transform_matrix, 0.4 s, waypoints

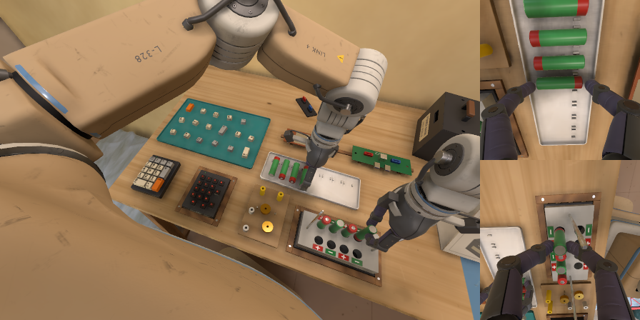R 336 -113 92, -1 0 -100, -99 -17 1, 13, tips 0 -15 146, 0 14 147. L 428 56 29, 0 0 -100, 97 24 0, 67, tips 0 42 146, 0 -41 147. Base. Head 35 56. Camera 84 41 523, 46 32 -83, 57 -82 0
right matrix: 0.165 -0.986 -0.005 0.336 -0.986 -0.165 -0.004 -0.113 0.003 0.006 -1.000 0.092; gripper: 0.013; thumb: 0.000 -0.015 0.146; index: 0.000 0.014 0.147
left matrix: -0.236 0.972 0.000 0.428 0.972 0.236 -0.002 0.056 -0.002 0.000 -1.000 0.029; gripper: 0.067; thumb: 0.000 0.042 0.146; index: 0.000 -0.041 0.147
base: 0.000 0.000 0.000
head: 0.608 0.970

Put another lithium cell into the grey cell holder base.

right matrix: 0.165 -0.986 -0.009 0.336 -0.986 -0.165 -0.009 -0.114 0.007 0.011 -1.000 0.071; gripper: 0.000; thumb: 0.000 -0.009 0.144; index: 0.000 0.005 0.144
left matrix: -0.235 0.972 0.001 0.427 0.972 0.235 -0.002 0.056 -0.002 0.001 -1.000 0.025; gripper: 0.047; thumb: 0.000 0.038 0.146; index: 0.000 -0.035 0.147
